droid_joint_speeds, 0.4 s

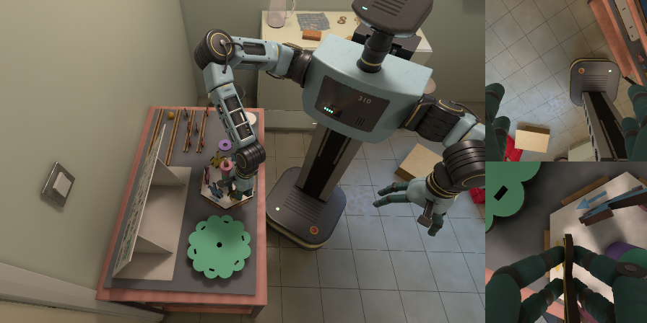R joints -58 147 41 114 -85 59 7, 451 -191 80, 12 -15 -98, -46 -88 7, 0, tips 18 -6 130, 19 9 130, -19 8 130, -19 -8 130. L joints 112 68 -80 122 -66 111 -31, 356 254 306, 0 0 -100, 0 -100 0, 112, tips 19 66 131, 19 -66 131, -19 -66 131, -19 66 131. Torso joints 731. Base. Camera 790 59 936, -45 -30 -84, -55 83 0

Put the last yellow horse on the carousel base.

[-0.03, -0.06, 0.05, 0.09, -0.08, 0.06, 0.08, 1.00, 0.000, 0.000, 0.000, 0.000, 0.000, 0.000, 0.000, 0.000, 0.000, 0.000, 0.000, 0.000, 0.00, 0.00, 0.00, 0.00, 0.00, 0.00, 0.00, 0.00, 0.000, 0.000, 0.000, 0.000, 0.000, 0.000, 0.000, 0.000, 0.000, 0.000, 0.000, 0.000, 0.000, 0.000, 0.000, 0.000]
